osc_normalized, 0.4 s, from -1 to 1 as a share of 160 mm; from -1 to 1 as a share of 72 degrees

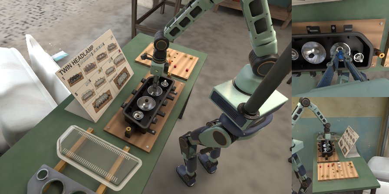R 305 348 75, 0 -1 -100, 73 -69 1, 15. Base. Camera -259 779 765, 56 -37 -74, -49 -87 6

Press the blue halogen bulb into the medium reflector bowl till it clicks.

[0.001, -0.001, -0.063, -0.001, 0.004, 0.000, 1.00, 0.000, 0.000, 0.000]
